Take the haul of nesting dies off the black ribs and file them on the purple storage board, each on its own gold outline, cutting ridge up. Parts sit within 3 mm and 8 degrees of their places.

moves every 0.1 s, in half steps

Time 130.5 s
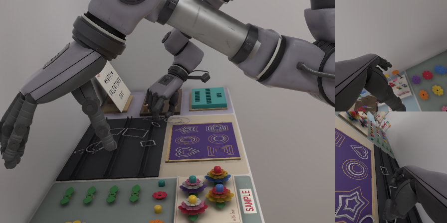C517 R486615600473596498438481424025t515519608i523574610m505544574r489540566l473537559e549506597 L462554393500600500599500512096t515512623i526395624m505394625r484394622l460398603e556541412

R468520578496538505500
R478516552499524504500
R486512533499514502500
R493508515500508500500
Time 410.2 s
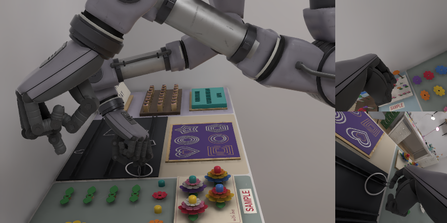C517 R468618519479596482593514466004t515533609i522561609m505544574r489540566l473538559e529541529 L461554392500600500599500512000t521456580i520453625m505456574r489460566l473463559e556541412

hold
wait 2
R519528535
R518528537
hold
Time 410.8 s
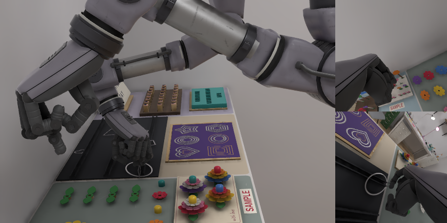C517 R468618520479596482593514466004t515533609i522561610m505544574r489540566l473538559e529541529 L461554392500600499599500512000t521456580i520453625m505456574r489460566l473463559e556541412

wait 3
R520528537
R519528539
Ri501513507
hold
hold
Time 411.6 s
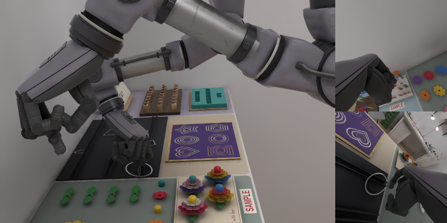C517 R468618520478596482593514466004t515533609i522561610m505544574r489540566l473538559e529541529 L461554391500600499599500512000t521456580i520453625m505456574r489460566l473463559e556541412

hold
R519528539
hold
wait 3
R521526540
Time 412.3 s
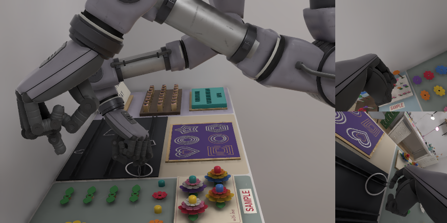C517 R468618520478596482593514466004t515533609i522561610m505544574r489540566l473538559e529541529 L461554391500600499599500512000t521456580i520453625m505456574r489460566l473463559e556541412

hold
R520528537
Ri501508504
Ri499493496
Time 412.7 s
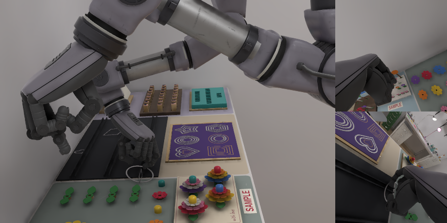C517 R471621526479596484593515468009t515533609i523570615m505544574r489540566l473538559e530541532 L462554393500600500599500512000t521456580i520453625m505456574r489460566l473463559e556541413

Ri499491495
hold
Ri500496498
hold
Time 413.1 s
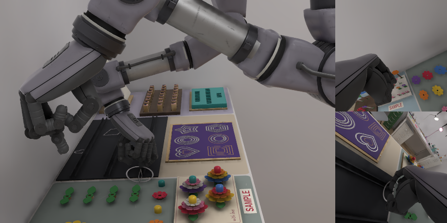C517 R471621525478596483593516468005t515533609i522561610m505544574r489540566l473538559e531541531 L462554393500600500599500512000t521456580i520453625m505456574r489460566l473463559e556541412

hold
R502500499502502499500
R505500497506504495500
R508498494509506492500
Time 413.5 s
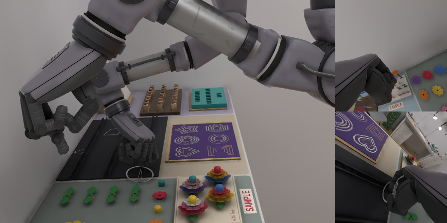C517 R471621525479597485593516467004t515533609i522560610m505544574r489540566l473538559e531541531 L462554393500600500599500512000t521456580i520453625m505456574r489460566l473463559e556541412

R509498490514510490500
R512500489514514488500
R514500488515516486500
R513498485515518484500
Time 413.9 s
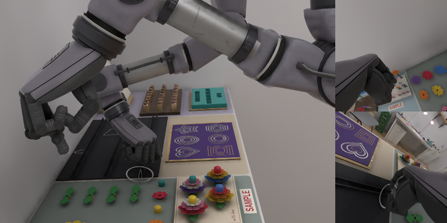C517 R475620523489599499590510458004t515533609i522560610m505544574r489540566l473538559e530541526 L462554393500600500599500512000t521456580i520453625m505456574r489460566l473463559e556541412

R510498482513520485500
R506500481506522487500
R502502480501524490500
R498500480496524493500
